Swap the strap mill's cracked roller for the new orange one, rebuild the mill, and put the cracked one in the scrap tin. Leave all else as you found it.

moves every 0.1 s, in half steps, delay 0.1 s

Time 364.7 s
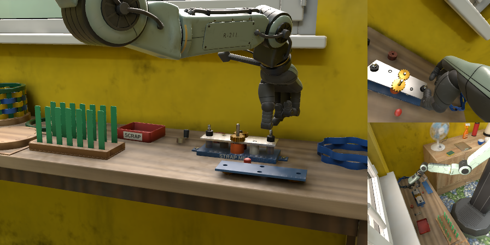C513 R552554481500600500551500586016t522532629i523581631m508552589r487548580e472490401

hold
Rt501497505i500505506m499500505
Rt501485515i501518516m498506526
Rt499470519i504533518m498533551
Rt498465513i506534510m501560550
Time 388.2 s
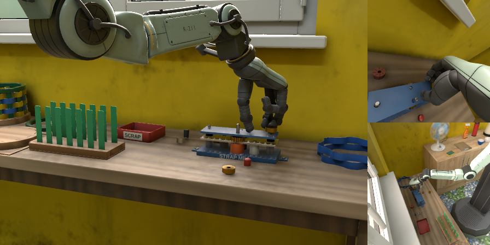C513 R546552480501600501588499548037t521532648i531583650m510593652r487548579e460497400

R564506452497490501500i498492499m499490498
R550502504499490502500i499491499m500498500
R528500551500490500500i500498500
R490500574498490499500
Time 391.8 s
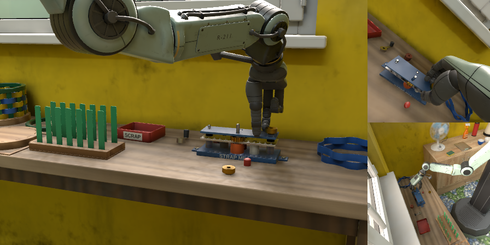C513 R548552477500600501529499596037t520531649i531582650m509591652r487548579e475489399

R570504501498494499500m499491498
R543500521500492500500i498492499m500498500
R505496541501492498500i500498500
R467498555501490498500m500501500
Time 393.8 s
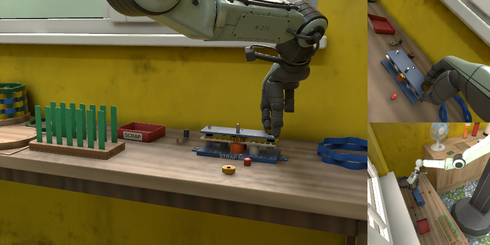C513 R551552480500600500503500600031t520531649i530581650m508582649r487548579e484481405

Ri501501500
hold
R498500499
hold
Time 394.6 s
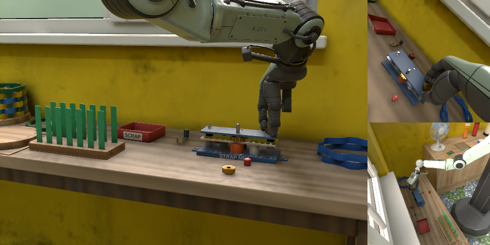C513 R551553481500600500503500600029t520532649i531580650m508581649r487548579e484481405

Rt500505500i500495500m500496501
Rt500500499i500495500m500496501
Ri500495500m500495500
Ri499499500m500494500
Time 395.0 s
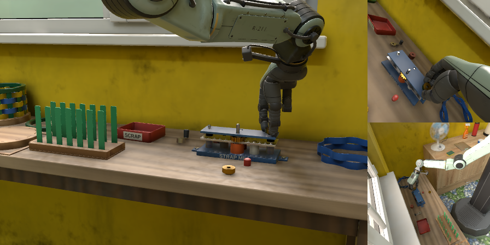C513 R551553481500600500503500600022t519534649i531575650m508575650r487548579e484481405

Rm500494500
Ri499497499m500499499
Rt501511498i499492498m500496497r500500498
Rt502517496i499490497m500493496r500500496
Rt502518495i499490497m500492496
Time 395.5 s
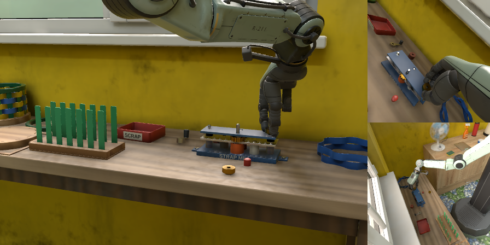C513 R551553481500600500503500600019t519535648i531573650m508572650r487548578e484481405

R500500500500508500500t502518495i498490497m500492497r500500496
R500500500500530500500r500500497
R498500499501550498500r500500497
R500500500501558498500t504519495i498489497m499490496r500501497
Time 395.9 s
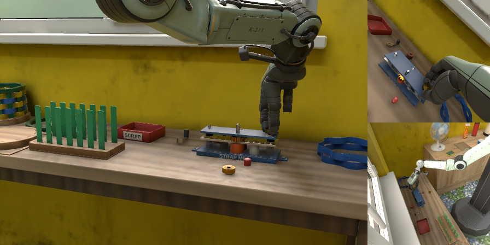C513 R551553481499600500518500598018t517535648i531572650m508572650r487548573e478486402

R500500500500558500500t507522493i498488496m499488494r500501497
R500500500500556500500t509525493i498488496m499486494r500501497
R501500498498556499500t512525493r500501497
R501500498498556499500t513525492r500501498
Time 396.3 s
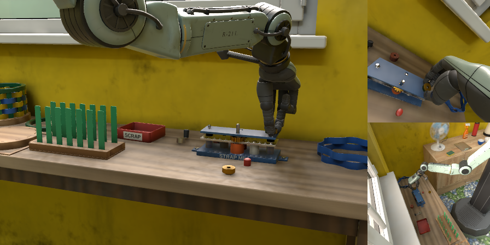C513 R551553481500600500558500582017t512536648i531570650m509573650r487550569e468492401

R500500500500556500500m499485493r500502499
R497500501500556500500
R499500502498556499500t516524493i497488496m499487494r500501499
R499500502498556499500
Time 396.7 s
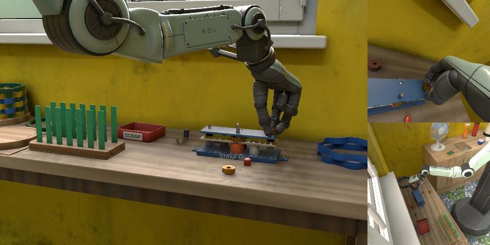C513 R551553481500600501586500551015t514537648i532570650m509573650r487552568e464494404

R501500498498558499500
R501500498500560500500
R501500498500562500500t515525492m498485493
R499500497498554499500
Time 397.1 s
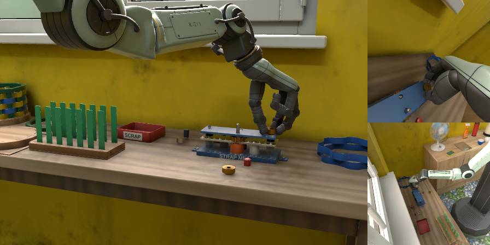C513 R551553481500600501599500510016t514536648i532569650m509574650r487552567e463490411

R499500497498532499500
Rt517525492
hold
Rt503523492i497490496m500481492
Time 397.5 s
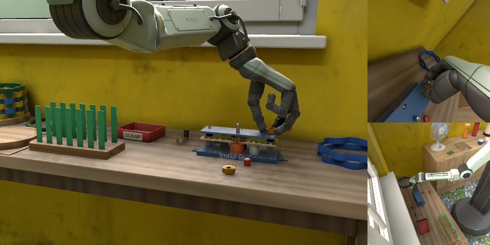C513 R551553482501600500600499491013t525539648i531567649m507574651r487552567e464488414

hold
hold
Rt502523492
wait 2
Rt500516495i498494498m500486494
Rt500505499i499498500m500496499
Rt500499500i500501500m500501500
hold
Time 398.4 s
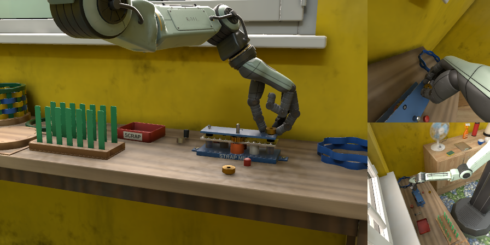C513 R551553481501600500600499491016t524537649i531569650m507575651r487552567e464488414

R499500493i500500499
Rt499500499i499499499m500501499
Rt499498500i499501499m500503500
Rt497494500i500508500m500507500r500498504
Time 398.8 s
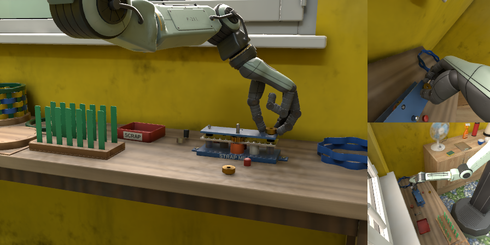C513 R551553481501600500599499490021t525535648i531572650m507577650r487552567e464488414

Rt495491500i500513500m501507500r500497507
Rt496493500i499512500r500498509
Rt497498500i499505500r500499507
Rt499502500r500500505
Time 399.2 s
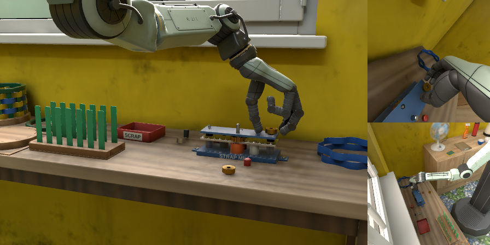C513 R551553480501600500600499490038t520527648i531585650m508584650r487549577e464488414

Ri500498500
Rm500500499
Rr500500501
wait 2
R500484500
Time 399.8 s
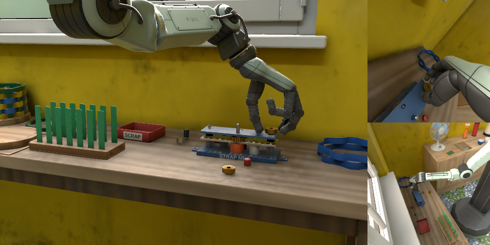C513 R551553481501600500600499490035t520529648i531583650m508584649r487549580e464488414

R496466498499498502500
R483466484499484502500
R468476470500470500500
R460494461500458500500
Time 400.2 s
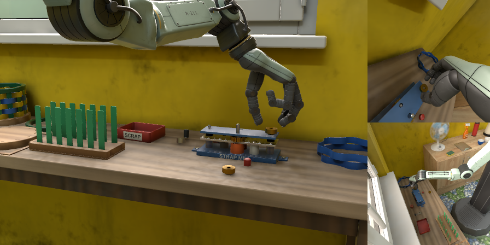C513 R548547478500600500600500499035t520529648i531583650m508584649r487549580e460493408

R455506456500450500500
R454518455502446501500
R455520456502446501500
R457522457500446500500
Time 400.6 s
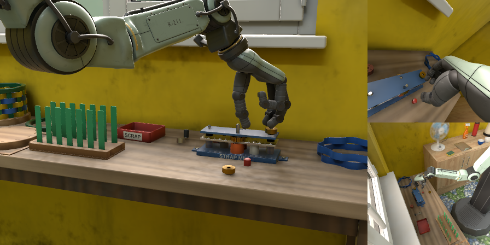C513 R539548469500600500593500536035t520529648i531583650m508584649r487549580e450502392

R456524459500446500500
R456528459499448502500
R460528461499448502500
R467528469501446503500
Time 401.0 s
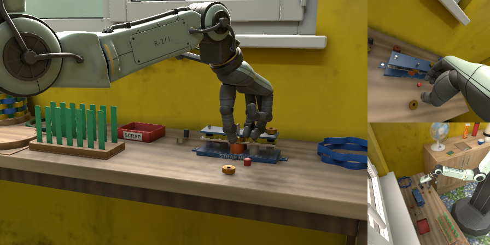C513 R529554460501600500571500571035t520529648i531583650m508584649r487549580e443506381

R476526476501446503500
R486524484499446502500
R491520491500446500500
R496516495500448500500
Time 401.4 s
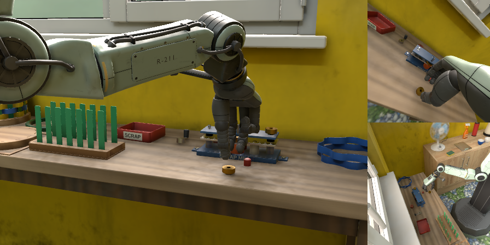C513 R524559455500600500536500593035t520529648i531583650m508584649r487549580e445506380

R499512497499450502500
R500510500499462502500
R500506500500476500500
R500502500500488500500
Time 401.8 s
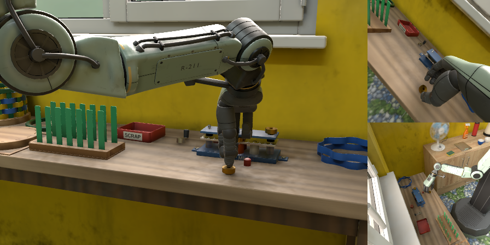C513 R524562455500600500504500600035t520529648i531583650m508584649r487549580e453504383

hold
R500500500
hold
R500502500
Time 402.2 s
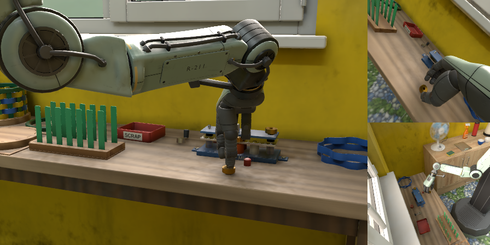C513 R524562455500600500501500600035t520529648i531583650m508584649r487549580e453503383

R499516502
R501528503
R501526503
R500516500
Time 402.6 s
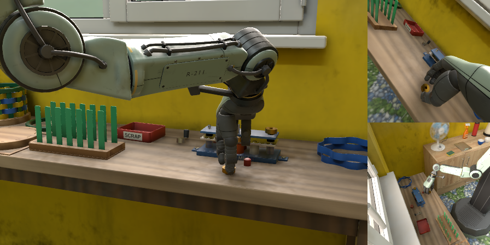C513 R524566455500600500501500600035t520529648i531583650m508584649r487549580e454503383

R500508500
hold
hold
Ri500499500m500499500
Rt500504500i500496500m500496500
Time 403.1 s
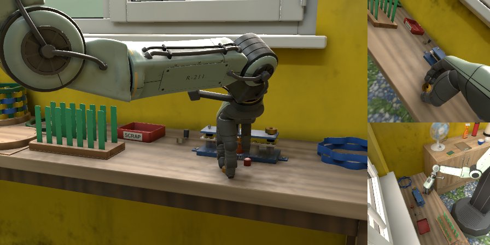C513 R524567455500600500501500600035t520529648i531583650m508583649r487549580e454503383

hold
Rt499504500i500496500m500496500
Rt499503500i500496500m500496500
Rt500503500i500496500m500496500
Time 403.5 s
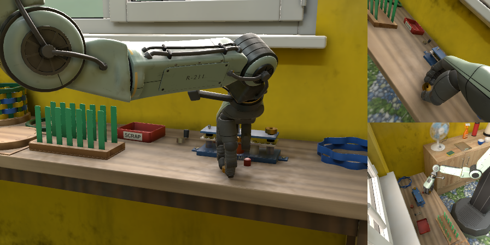C513 R524567455500600500501500600025t519533648i531577650m508578650r487549580e454503383

Rt500504500i500496500m500496500
Rt500501500i500496500m500496500
Ri500499500m500501500
Rt500505499i500498499m500499499r500500499
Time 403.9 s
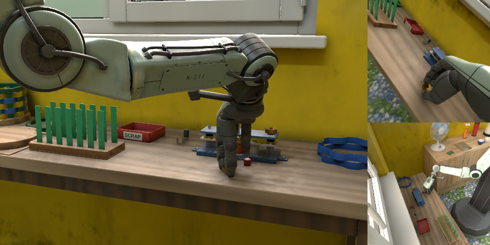C513 R524567455500600500501500600022t519534649i531575650m508575650r487549580e454503383

Rt501511498i499497499m500497499r500500496
Rt502513496i499495498m500494498
R500498500t502512497i499494498r500500496
R498492499t501512497i499493498m500493498r500500497
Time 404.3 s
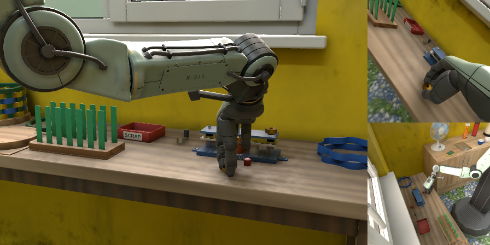C513 R524567455500600500501500600019t520537648i531575650m508575650r487549575e454503383

R500482500r500500497
R499466506r500501497
R496452516m499494498r500501497
R492448541
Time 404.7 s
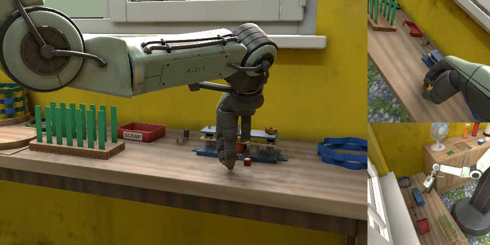C513 R523560457500600500501500600019t520536648i531574650m508574650r487550571e453503384

R488448566r500501497
R484456582
R481466587
R480472589r500501498
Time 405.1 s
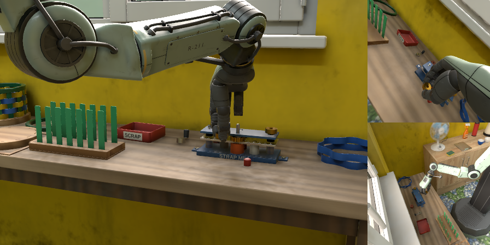C513 R520551474500600500501500600019t520536648i531574650m508574650r487551568e457500391

R481476587
R484484573
R489492555
R492498537
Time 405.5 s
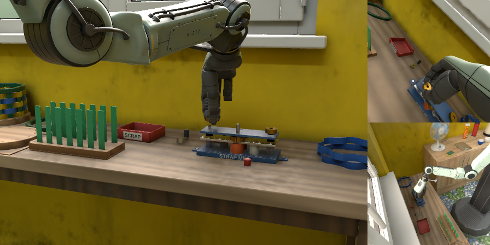C513 R517547490500600499501501600019t520536648i531574650m508574650r487551567e460497401

R494502524
R496506512
R499504506
R501502503
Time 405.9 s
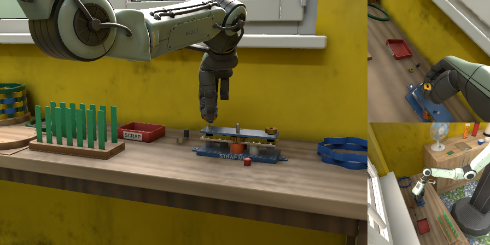C513 R516548494500600500501500600019t520536648i531574650m508574650r487551567e460496403

hold
hold
R499504497
R499508497
R498510499
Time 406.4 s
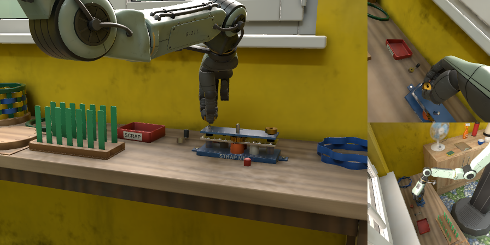C513 R516549494500600500501500600019t520536648i531574650m508574650r487551567e460496402

R500510500
R500508500
hold
hold
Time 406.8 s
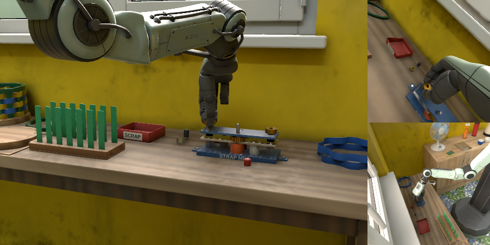C513 R516551493500600500501500600019t520536648i531574650m508574650r487551567e460496402

R500504500
R500506500500504500500
R500504500500526500500
R500502500500550500500
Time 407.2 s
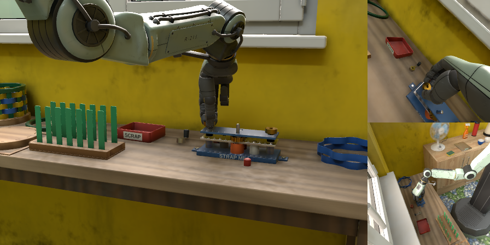C513 R516552493500600500509500600019t519536649i531574650m508574650r487551567e458497401

R500500500500560500500
R500502500500560500500
R500502500500558500500
R500500500501556498500
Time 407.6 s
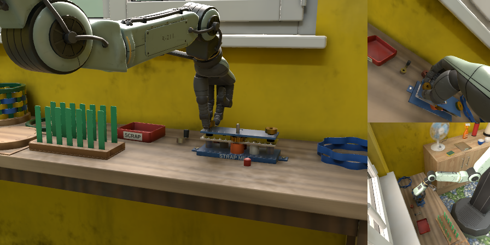C513 R516552493499600500552500585019t519536649i531574650m508574650r487551567e450500398

R500502500499556497500
R500502500498558499500
R500500500500558500500
R500500500500558500500
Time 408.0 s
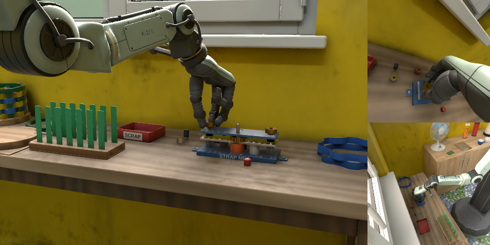C513 R516552493500600500583500555019t519536649i531574650m508574650r487551567e446501401

R500500500500552500500
R502500501500530500500
hold
hold
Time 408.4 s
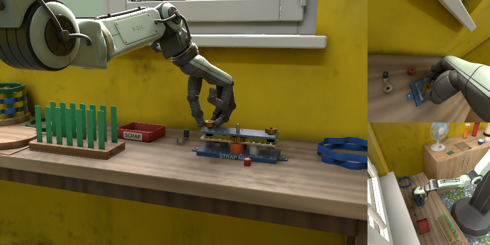C513 R516552493500600501594500533019t519536649i531574650m508574650r487551567e446499404

Rt501512497i499495499m500495498
Rt500505499i500498500m500498499
Rt500499500i500501500m500501500
hold
Rm500501500
Rt500500499i500501500m500501500
Rt500499500i500502500m500502500
Rt500495500i500505500m500506500r500499502
Ri500505500r500498506
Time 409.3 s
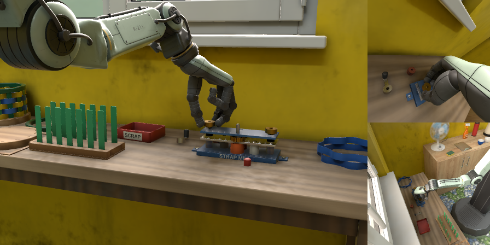C513 R516552494500600500594500533025t519532649i531576650m508576650r487551567e446499404

Rt500498500i500504500r500497508
R499500497t501501500r500498508
R510502472500496500500r500499506
R529506436500490500500r500500504
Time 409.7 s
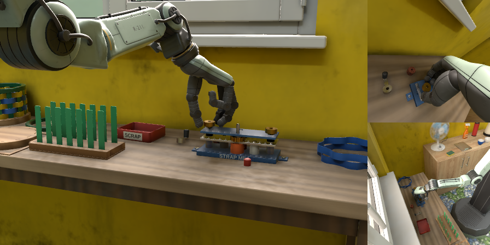C513 R516552493500600500594500534032t519530649i531581650m508581650r487548576e446500402

R535504460500488500500
R529500522500488500500
R503500572498486499500r500500501
R472502592498486499500
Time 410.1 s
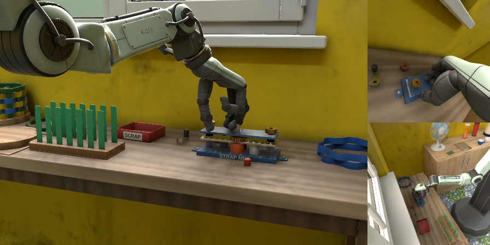C513 R523552490500600500591500542032t520530649i531581650m508581650r487548579e449499404

R447498574502488501500
R430494551504488500500t517509501
R444498502501488498500t510511499
R468502454500488500500t502503500
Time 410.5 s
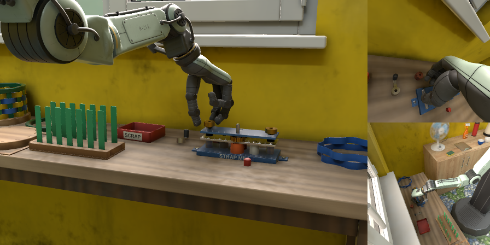C513 R511552502500600500586500551032t520530649i531581650m508581650r487548580e446499406

R505500426502486501500t499500500
R541500418502486501500t498499500
R565506428497490501500t498499500
R570506458497490501500m499489497
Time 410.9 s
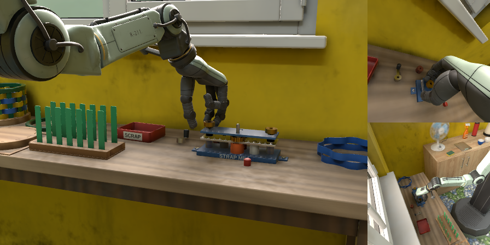C513 R515552489501600501580499561037t520531649i533590651m508585651r487548580e445503395

R552502505499488502500i498492499m500498499
R523498551500488500500i499498500
R484500573498488499500i500500501m501502501
R449500575498488499500i500501500
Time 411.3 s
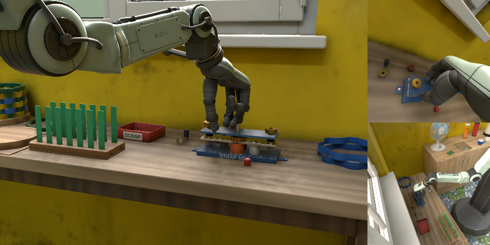C513 R523552492500600500574500568031t519530649i530581650m508581649r487548580e451499402

R427498552503488499500
R420496528504488500500t517509501
R445500489500488500500t511511499
R482504448500488500500t502503500
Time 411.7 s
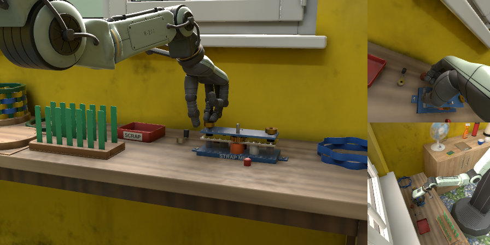C513 R509552501500600500567500575033t520530649i530582650m509582650r487548580e446500401

R529500427502488501500t498500500
R564498430501486503500
R582504453497488501500m498491498
R580506481497490501500m498489497
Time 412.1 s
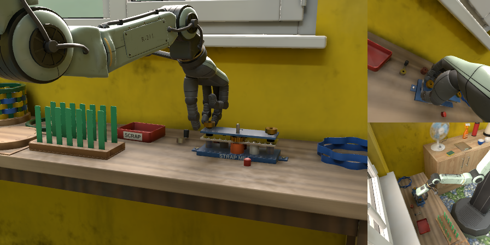C513 R516552489500600501558499582038t520531649i533590651m509586651r487548580e449502395

R549502519499490502500i499491499m499497499
R508498554500488500500i500498500m500501500
R461498565499486497500m500501500
R427498557499488497500i500501500
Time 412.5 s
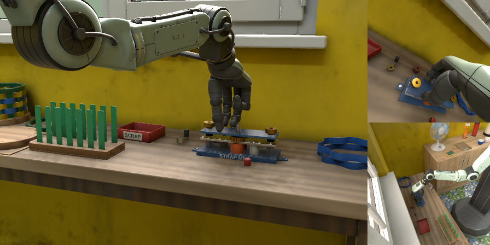C513 R523552495499600500550500586031t520531649i531581650m508581650r487548580e455497402

R415500528502488501500
R413500502504488502500t517508501
R450500474500488500500t511510499
R498502447500486500500t502502499
